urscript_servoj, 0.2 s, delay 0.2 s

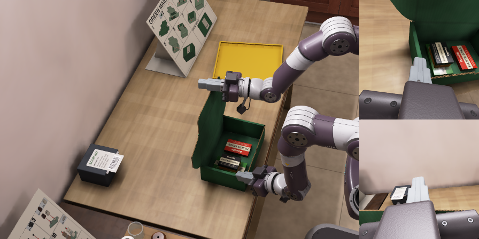R joints -19 21 40 88 11 -59 -6, 644 -28 325, 99 16 0, 16 -99 0, 0. L joints -1 24 58 108 -14 -73 -3, 462 129 97, 85 -25 -46, -28 -96 0, 0. Torso joints 719. Base. Camera 201 1067 1489, 29 -60 -75, -93 -36 -7
servoj([-0.3295, 0.3623, 0.6919, 1.5332, 0.1933, -1.0219, -0.0963]) # right
rq_move(255) # right
servoj([-0.0237, 0.4237, 1.0165, 1.8876, -0.2391, -1.2706, -0.0503]) # left
rq_move(255) # left
set_torso([0.719])
set_base([0.000, 0.000, 0.0000])

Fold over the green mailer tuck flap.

servoj([-0.3435, 0.3434, 0.7262, 1.5730, 0.2032, -1.0764, -0.0917]) # right
servoj([-0.0247, 0.4259, 1.0141, 1.8870, -0.2383, -1.2601, -0.0509]) # left
set_base([0.000, 0.000, -0.0001])
